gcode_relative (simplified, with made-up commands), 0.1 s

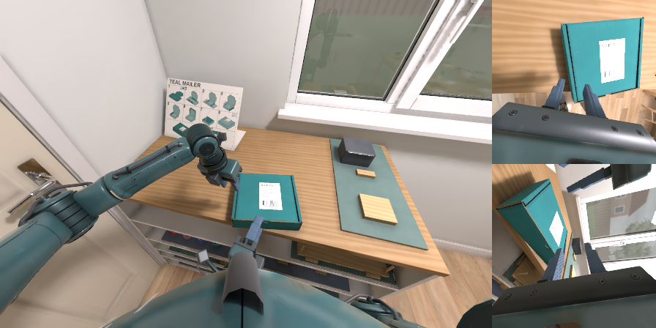R 343 -36 978, 91 -41 -10, 10 -1 99, 40. L 480 43 986, 18 -24 -95, -43 -89 14, 36. Base. Camera 112 -1 1421, 73 -1 -68, -1 -100 0

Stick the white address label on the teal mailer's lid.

T2 G91 G1 X1.9 Y18.5 Z3.7 A-1.3 B-0.4 C-0.8 S36.2
